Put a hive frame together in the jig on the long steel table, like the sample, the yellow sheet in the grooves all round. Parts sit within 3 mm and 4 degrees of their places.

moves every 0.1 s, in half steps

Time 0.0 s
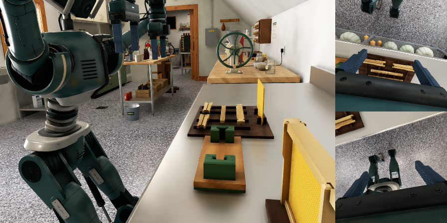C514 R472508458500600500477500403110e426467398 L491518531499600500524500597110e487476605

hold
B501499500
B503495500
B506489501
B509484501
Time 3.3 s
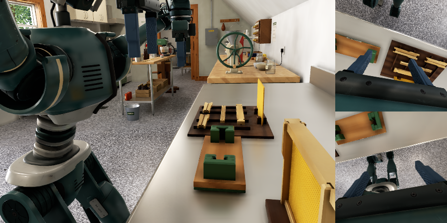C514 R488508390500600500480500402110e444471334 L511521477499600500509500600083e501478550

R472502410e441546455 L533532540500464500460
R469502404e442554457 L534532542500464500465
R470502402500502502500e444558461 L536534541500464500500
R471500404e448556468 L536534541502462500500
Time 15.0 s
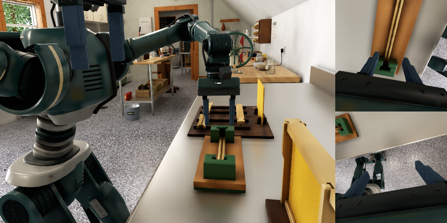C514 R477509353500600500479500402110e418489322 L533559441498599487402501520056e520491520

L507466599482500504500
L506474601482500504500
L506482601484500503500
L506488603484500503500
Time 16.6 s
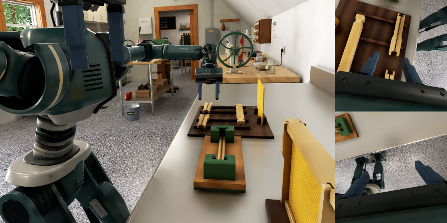C514 R477508353500600500479500402110e418489322 L538560526488579440402500520056e472513581

L506522595486500503500
L504520585486502503500
L502518565488502503500
L501514543492500502500
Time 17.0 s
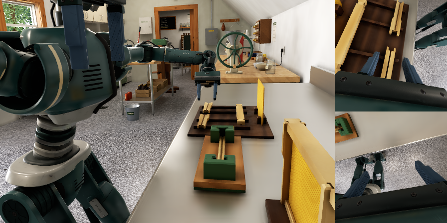C514 R477508353500600500479500402110e418489322 L539564544486572432402501520056e472514581

L501512524
L501510512
L501506504500500502500
hold
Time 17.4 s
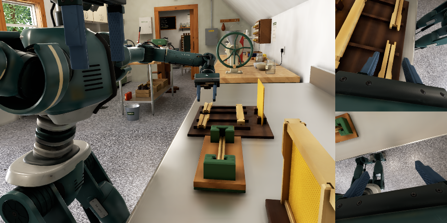C514 R477509353500600500479500402110e418489322 L539566548486571431402500520056e473514580

hold
hold
L504516499
L506532499500502500500
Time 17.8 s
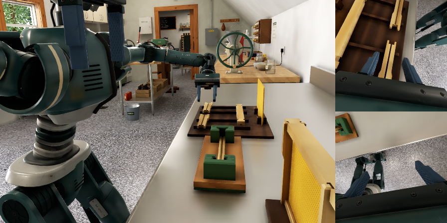C514 R477509353500600500479500402110e418489322 L539567547486571431402500520056e473514580

L504540499
L502536500
L500530502
L500520500
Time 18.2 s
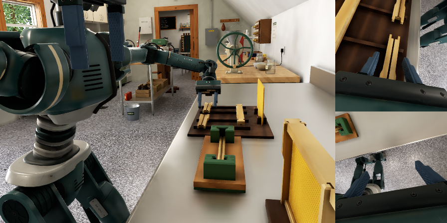C514 R477509353500600500479500402110e418489322 L540574547485571431402500521056e476515579

hold
hold
hold
L500500500500500498461
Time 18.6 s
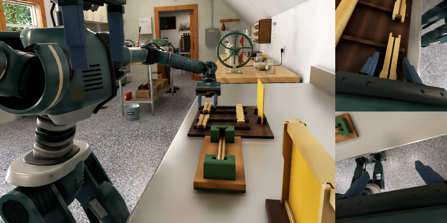C514 R477509353500600500479500402110e418489322 L540576547485571431402500521056e476516579

hold
hold
hold
hold
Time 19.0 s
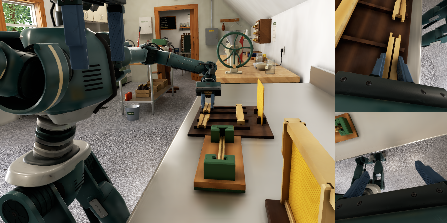C514 R477509353500600500479500402110e418489322 L540576547486571431402501521027e476516579

hold
L500490500
L500472500
L500460490501496506500
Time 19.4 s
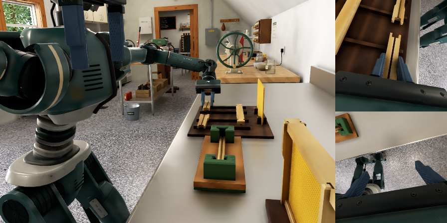C514 R477509353500600500479500402110e418489322 L540572547486571431402500521027e475515580

L496458472503488514500
L494466454504482520500
L494474442505476523500
L495482438504472526500
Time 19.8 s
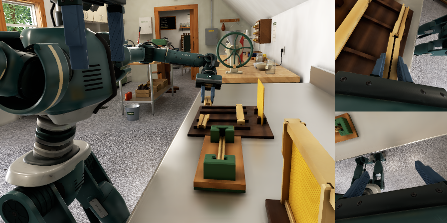C514 R477509353500600500479500402110e418489322 L539565537485571431401485506027e473514580

L494484436504472526500
L492484436506472525500
L492482434506472527500
L492482434506470527500
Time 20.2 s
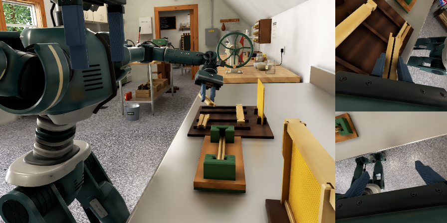C514 R477509353500600500479500402110e418489322 L537562524485571431407466486027e473514580

L494482436506472527500
Re498500500 L494484436506472525500e511488495
L494484436504472526500
L494482434504472528500
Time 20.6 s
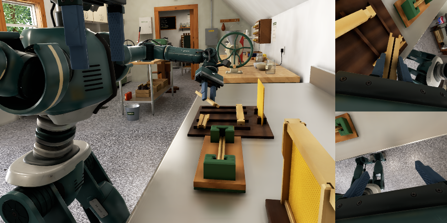C514 R477509353500600500479500402110e418488322 L536558510485571431420451467027e475512580

L492484434506472529500
L492484434506472527500
L494482436506470525500
L494482436506472525500
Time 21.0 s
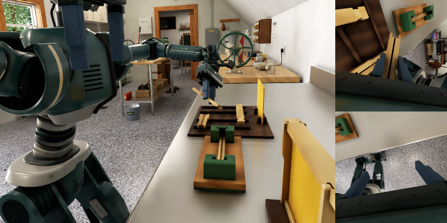C514 R477508353500600500479500402110e418488322 L534555496485571431440438449027e480511577

L494484434504472528500
L494484434504472528500
L494482434506472527500
L494482434506472525500
